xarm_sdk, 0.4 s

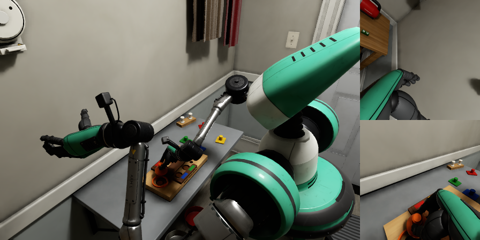R 502 57 97, 42 38 -82, 68 -73 0, 10, tips 15 28 125, 15 62 126, 7 44 63, -10 43 56, -22 42 51. L 493 396 456, 99 -14 -4, -12 -93 35, 96, tips 15 12 123, 21 -106 124, 4 -106 125, -13 -107 122, -28 -104 102. Base. Camera -78 595 771, 57 -65 -50, -76 -65 -1
right.set_servo_cartesian([502.1, 56.8, 97.3, 179.8, -34.6, 43.1])
right.set_gripper_position(89)
right.move_thumb(14.8, 28.1, 124.5)
right.move_index(15.3, 61.8, 125.6)
right.move_middle(6.9, 44.4, 62.9)
right.move_ring(-9.6, 42.9, 55.8)
right.move_little(-21.9, 41.7, 50.5)
left.set_servo_cartesian([492.6, 396.3, 455.7, 96.2, -69.5, 76.1])
left.set_gripper_position(850)
left.move_thumb(15.0, 12.0, 123.1)
left.move_index(21.1, -105.6, 124.2)
left.move_middle(4.0, -106.2, 125.3)
left.move_ring(-12.6, -106.9, 121.5)
left.move_little(-28.1, -104.4, 102.2)
base.move(0.0, 0.0, 0.0)

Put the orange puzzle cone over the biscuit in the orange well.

right.set_servo_cartesian([482.4, 86.4, 72.4, 180.2, -35.0, 45.3])
right.set_gripper_position(0)
right.move_thumb(15.9, 41.5, 121.0)
right.move_index(17.3, 48.9, 121.6)
right.move_middle(6.8, 44.0, 63.1)
right.move_ring(-9.7, 43.2, 55.7)
right.move_little(-21.6, 41.7, 50.5)
left.set_servo_cartesian([492.7, 396.3, 455.9, 96.0, -69.6, 76.2])
base.move(0.0, 0.1, 0.0)
